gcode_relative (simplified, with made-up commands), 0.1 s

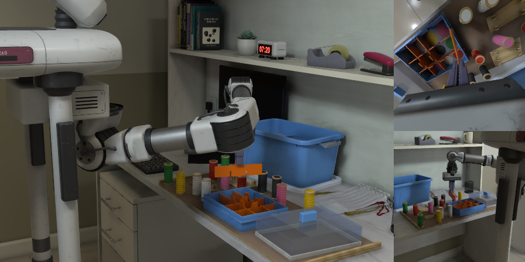R 689 27 146, 1 0 -100, 30 95 0, 2. Base. Camera -170 -1272 579, 47 86 -22, 88 -48 1

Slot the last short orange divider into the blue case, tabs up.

G91 G1 X-8.0 Y-8.7 Z-3.1 A-0.2 B-0.2 C4.1 S3.6
